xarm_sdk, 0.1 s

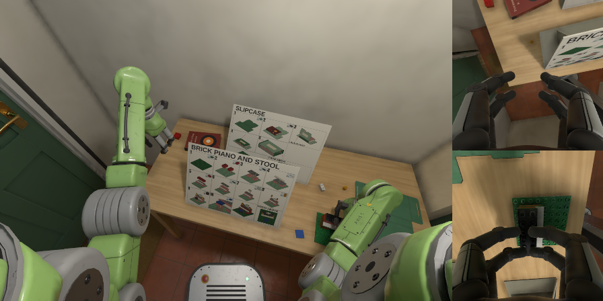R 321 -451 70, 0 0 -100, -94 35 0, 10, tips 18 -17 129, 18 9 128, -18 10 128, -18 -9 128. L 520 237 306, 0 0 -100, -49 -87 0, 41, tips 19 28 146, 18 -29 147, -18 -28 146, -18 28 146. Base. Head 0 55. Camera 104 0 863, 57 0 -82, 0 -100 0
right.set_servo_cartesian([321.2, -450.8, 69.9, -179.9, 0.0, -110.5])
right.set_gripper_position(69)
right.move_thumb(18.4, -17.3, 129.0)
right.move_index(18.4, 8.8, 128.0)
right.move_middle(-18.4, 9.6, 127.9)
right.move_ring(-18.4, -9.0, 128.0)
left.set_servo_cartesian([520.4, 236.6, 305.6, -179.8, 0.0, -29.3])
left.set_gripper_position(279)
left.move_thumb(18.5, 28.4, 146.3)
left.move_index(18.4, -28.9, 146.5)
left.move_middle(-18.4, -28.3, 146.3)
left.move_ring(-18.4, 28.0, 146.5)
base.move(0.0, 0.0, 0.0)
head.move(0.0, 55.0)

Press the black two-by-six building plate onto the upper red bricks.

right.set_servo_cartesian([320.9, -450.0, 63.7, -179.6, -0.2, -110.6])
right.set_gripper_position(0)
right.move_thumb(18.4, -8.3, 126.0)
right.move_index(18.4, 0.9, 124.0)
right.move_middle(-18.4, 0.6, 123.9)
right.move_ring(-18.4, -1.0, 124.0)
left.set_servo_cartesian([520.3, 236.8, 305.6, -179.8, 0.0, -29.3])
left.set_gripper_position(278)
left.move_thumb(18.5, 27.9, 146.4)
left.move_index(18.4, -28.6, 146.5)
left.move_middle(-18.4, -28.3, 146.1)
left.move_ring(-18.4, 27.7, 145.9)
head.move(0.1, 55.0)
